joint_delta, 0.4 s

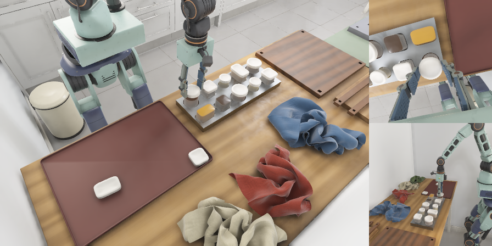R joints -39 25 -20 120 13 37 11, 411 151 96, 0 -1 -100, -1 -100 1, 58. Torso joints 400. Base. Camera 868 -256 669, -48 40 -78, 62 79 2

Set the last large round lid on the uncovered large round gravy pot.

R508505506502507490491491
